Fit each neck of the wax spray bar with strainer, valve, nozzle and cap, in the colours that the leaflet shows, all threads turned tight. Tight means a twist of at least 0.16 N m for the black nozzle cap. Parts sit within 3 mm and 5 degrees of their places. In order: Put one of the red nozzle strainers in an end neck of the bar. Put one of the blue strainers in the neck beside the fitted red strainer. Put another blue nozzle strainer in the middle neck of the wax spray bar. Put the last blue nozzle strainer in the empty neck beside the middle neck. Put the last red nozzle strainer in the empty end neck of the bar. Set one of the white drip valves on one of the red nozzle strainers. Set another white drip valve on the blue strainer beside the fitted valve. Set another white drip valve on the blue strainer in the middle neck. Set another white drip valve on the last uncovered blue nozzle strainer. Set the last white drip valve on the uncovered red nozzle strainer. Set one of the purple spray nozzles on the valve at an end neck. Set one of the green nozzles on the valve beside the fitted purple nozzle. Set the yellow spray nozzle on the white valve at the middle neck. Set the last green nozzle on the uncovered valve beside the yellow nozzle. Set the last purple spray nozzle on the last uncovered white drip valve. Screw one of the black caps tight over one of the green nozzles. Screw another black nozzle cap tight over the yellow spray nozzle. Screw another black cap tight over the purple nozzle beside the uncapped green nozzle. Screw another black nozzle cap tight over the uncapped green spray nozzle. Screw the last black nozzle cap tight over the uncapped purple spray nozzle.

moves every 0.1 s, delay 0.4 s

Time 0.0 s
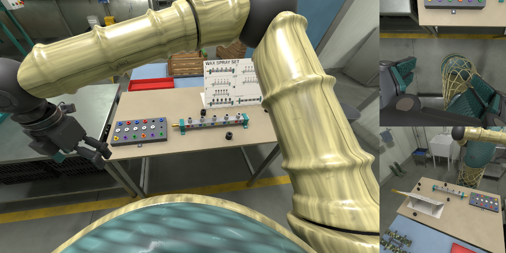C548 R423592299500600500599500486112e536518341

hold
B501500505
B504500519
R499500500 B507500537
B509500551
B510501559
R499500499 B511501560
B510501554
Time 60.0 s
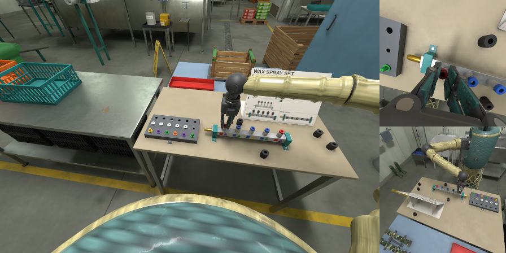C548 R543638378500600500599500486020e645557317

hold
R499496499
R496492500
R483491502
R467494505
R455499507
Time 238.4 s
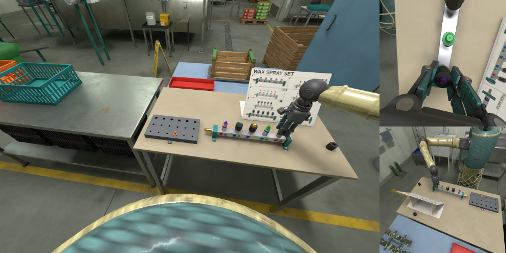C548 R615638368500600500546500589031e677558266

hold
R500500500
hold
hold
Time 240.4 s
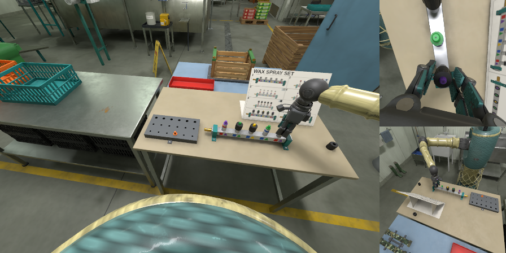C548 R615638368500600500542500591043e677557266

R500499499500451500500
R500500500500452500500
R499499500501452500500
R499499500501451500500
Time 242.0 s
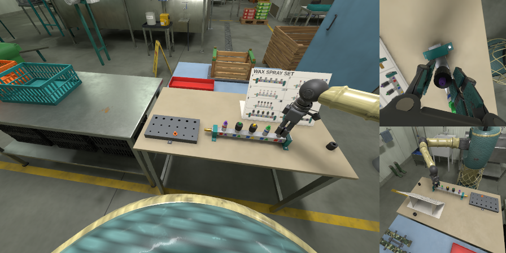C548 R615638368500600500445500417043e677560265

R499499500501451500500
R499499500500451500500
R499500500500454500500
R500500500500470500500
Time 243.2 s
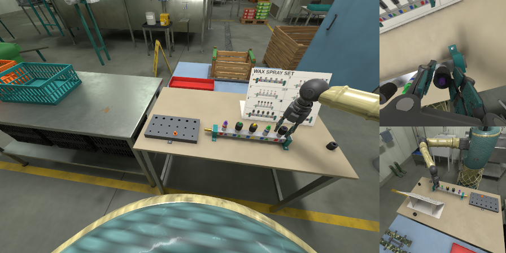C548 R615638368500600500573500431031e677560265

R499500499500538500500
R499500500500547500500
R499500500499549500500e500501501
R499500500499549500500
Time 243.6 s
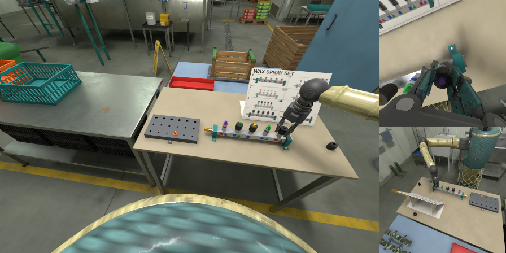C548 R615638368500600500564500423031e677560265

R499500500500549500500
R499500500499549500500
R499500500499549501500
R499500500499549501500e500501500
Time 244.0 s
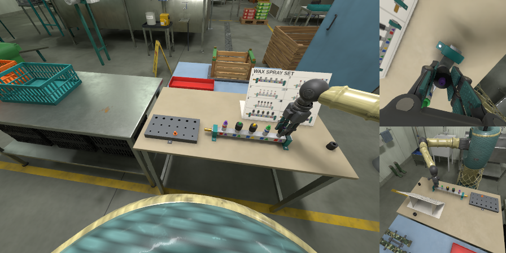C548 R615638368500600500495500400030e677560265

R499500500499549501500
R500500501499549501500
R500500501499549501500e500500501
R500500501499549501500
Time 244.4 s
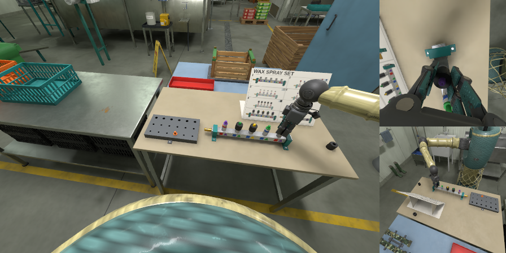C548 R615638368501600501428501430030e677559265

R500500501499549501500
R500500501499549501500
R500500501500549502500e500503500
R500500501500549501500
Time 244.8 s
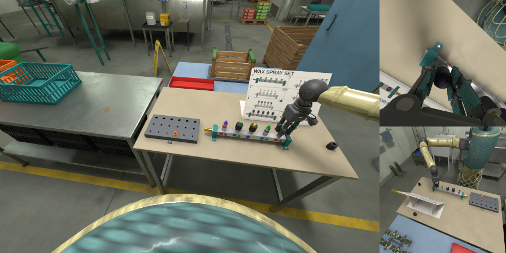C548 R615638368501600500400501498030e677559266

R500500501500549501500
R500500501500549501500
R500500500500549501500
R500500500500549501500e501503498
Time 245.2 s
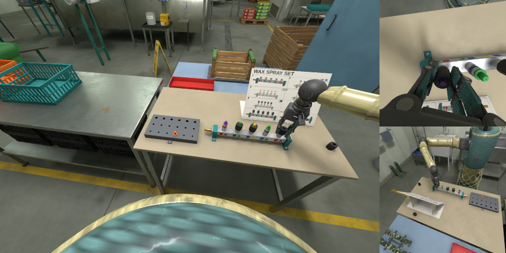C548 R615638368501600500426501567030e677559266

R500500500500549501500
R500500500500549501500
R500500500500549501500
R500500500500534501500
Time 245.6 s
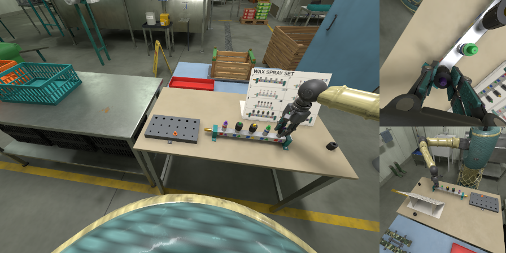C548 R615638368501600499492501600030e676558266

R500500500500514501500
hold
hold
R500500500500500500512
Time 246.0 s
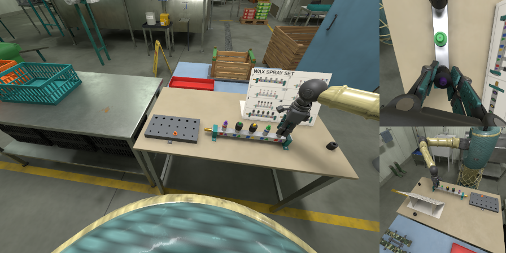C548 R615638368500600500554500584030e676557266

hold
hold
hold
R499499500500493500500
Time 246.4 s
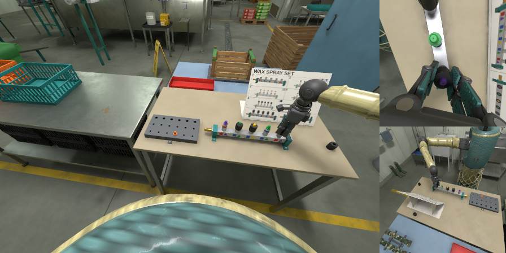C548 R615638368500600500557500582033e676557266

R499499500500475500500
R499500500501458500500e501504499
R499500500501452500500
R500500499500451500500
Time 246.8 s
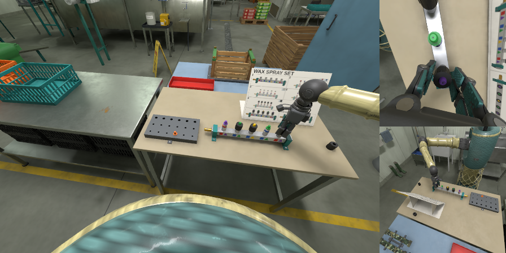C548 R615638368500600500553500585043e676557266

R500499500500451500500
R499499500501451500500
R499499500501451500500e501505499
R499500499501451499500
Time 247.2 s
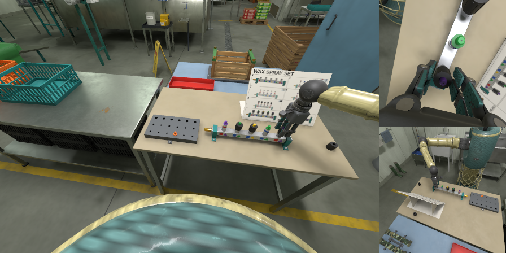C548 R615639368500600500487500599043e676558266

R500500500501452499500
R500499500500452500500
R499499500500451500500
R499500500501451500500
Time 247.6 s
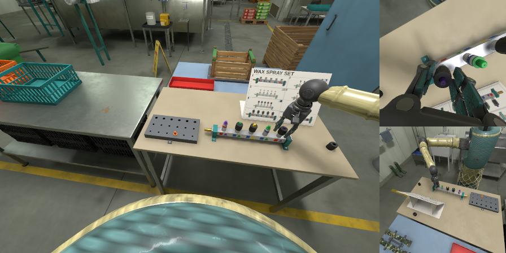C548 R615639368500600500423500564043e677559266

R499500500501451500500e501504499
R500499500500451499500
R500500500500452499500
R499500500501452500500
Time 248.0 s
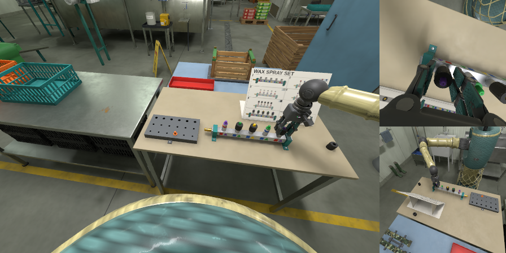C548 R615639368500600500400500494043e677559265

R499499500501451500500
R500499499500451500500e500502500
R499500500500451500500
R499500500501451500500
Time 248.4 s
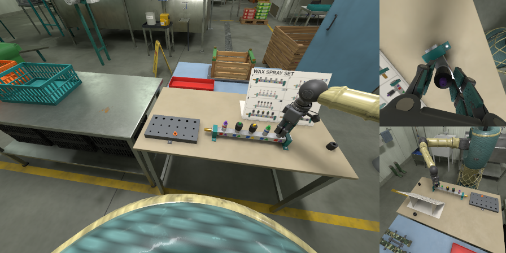C548 R615639368500600500431500428043e677560265

R499499500501451500500e501504499
R499499500500451499500
R500500500500452499500
R500500500501455500500
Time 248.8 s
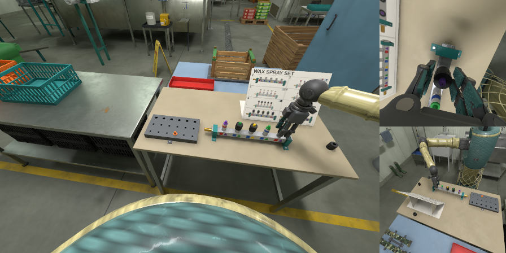C548 R615638368500600500499500400043e677560265

R499499500500472500500
R499499500500491500500
R499500500500499500500
R499500499500500500477
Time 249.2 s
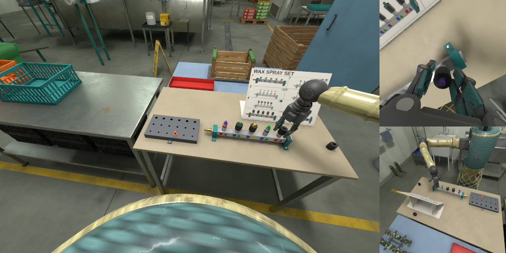C548 R615639368500600500566500425043e677561265

hold
R500499500
hold
R500499500500504500500
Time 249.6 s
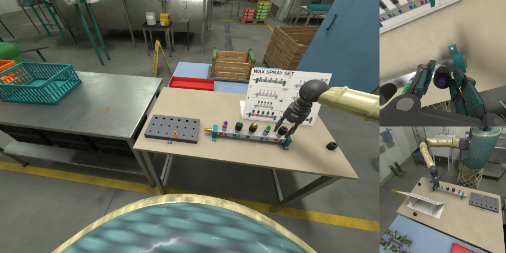C548 R615639368500600500572500431041e677561265

R500499500500521500500
R500499500500539500500
R500499500500548500500e500502500
R500500500499550500500
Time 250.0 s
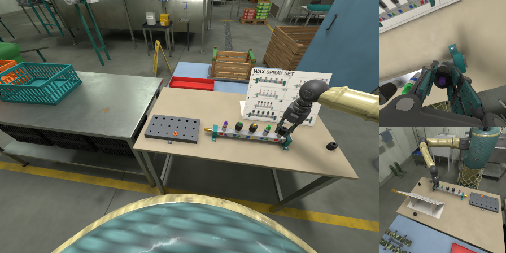C548 R615639368500600500571500429030e677561265

R500500500499549500500
R500500500499549500500
R500500500499549500500
R500500500499549501500e500501500
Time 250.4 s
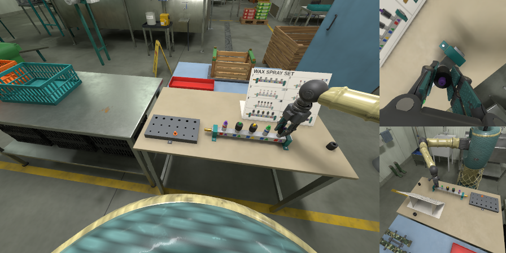C548 R615639368500600500512500401030e677561265

R500500500499549501500
R500500500499549501500
R500500500499550501500
R500500500499550501500e500502501
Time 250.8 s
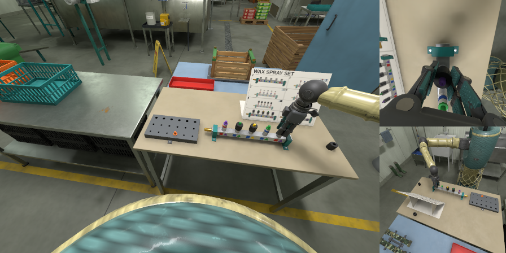C548 R615639368500600501441501419030e677560265

R500500500499549501500
R500500500499549502500
R500500500499549502500
R500500500499549502500
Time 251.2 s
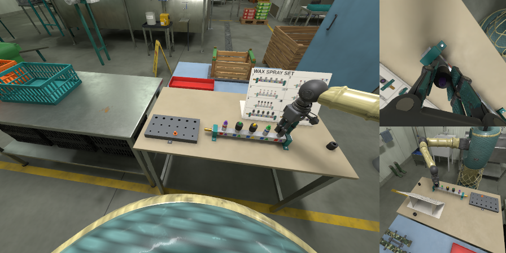C548 R615639368501600501402501482030e677559266

R500500500500549501500e500502500
R500500500500549501500
R500500500500549501500
R500500500500548501500
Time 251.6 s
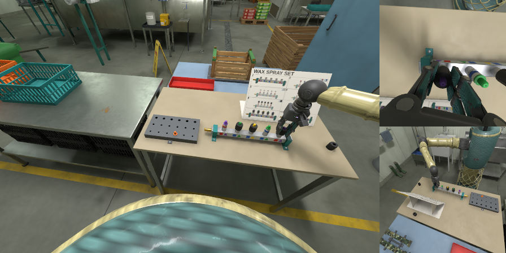C548 R615639368501600500416501554030e677558266

R500500500500549501500
R500500500500549501500e501502498
R500500500500549501500
R500500500500548501500
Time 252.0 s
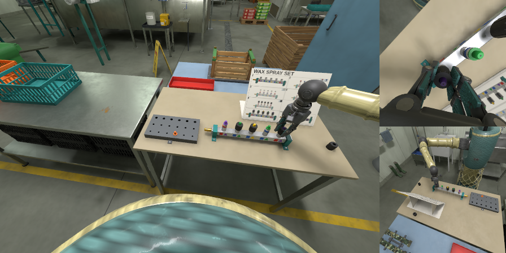C548 R615639368501600500475501597030e677558266

R500499500500532501500
R500499500500512501500
hold
hold
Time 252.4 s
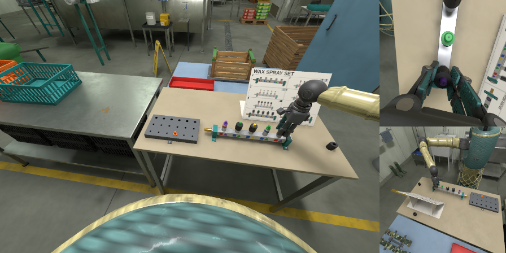C548 R615639368501600500548500588030e676558266

R500499500500499501513
hold
hold
hold
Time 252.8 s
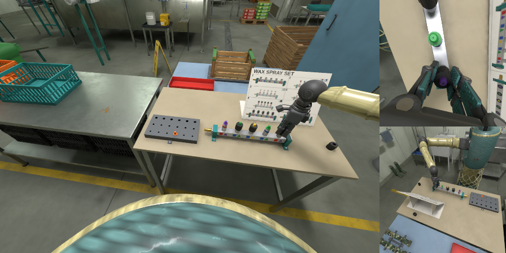C548 R615639368501600500557500582030e676558266

R498500500500492500500
R499500500500473500500
R499500500501457500500
R499500500501452500500e501504499
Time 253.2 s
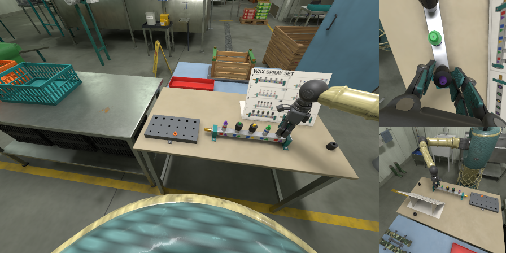C548 R615639368500600500557500582043e676558266

R499499499500451500500
R500499500500451500500
R499499501501451500500
R499500500501451500500
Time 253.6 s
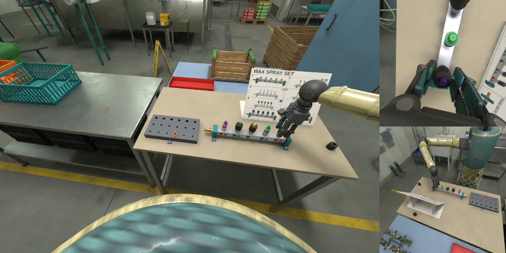C548 R615639368500600500504500600043e677558266

R499499499501451499500e501504499
R499499500501451499500
R500500500500451500500
R500500500500451500500
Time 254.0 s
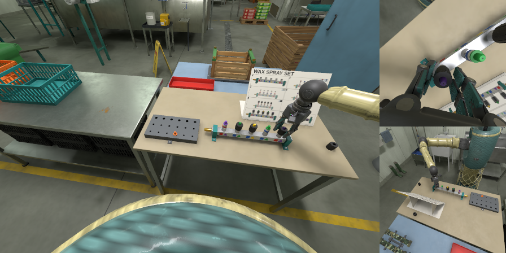C548 R615639368500600500435500576043e677558266

R499500500501451500500
R499499500501451500500e501503498
R500499500500451500500
R500500500500451499500
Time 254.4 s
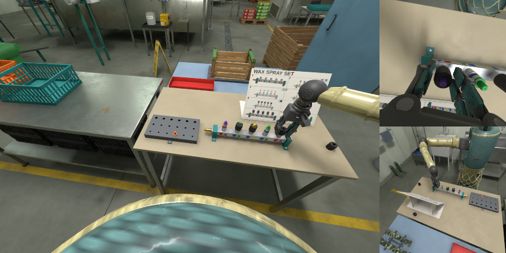C548 R615639368500600500401500510043e677559266

R499500500501451500500
R499499499501451500500
R500499499501451500500e501503498
R499500500500451500500
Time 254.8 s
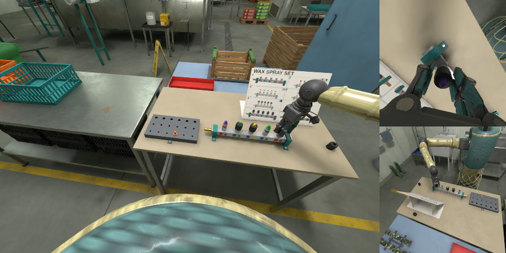C548 R615639368500600500421500439043e677559266

R499500500500451499500
R499499500501451499500
R499499500501451500500e501505499
R500500500500451500500
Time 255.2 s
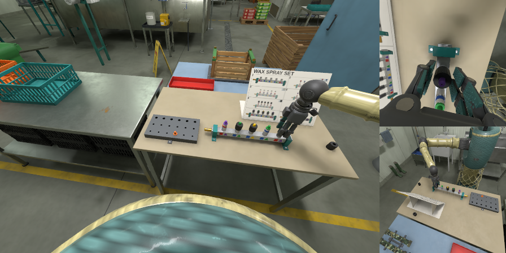C548 R615639368500600500484500401043e677560265

R500500500500451500500
R499499500500456500500
R499499500501474500500
hold
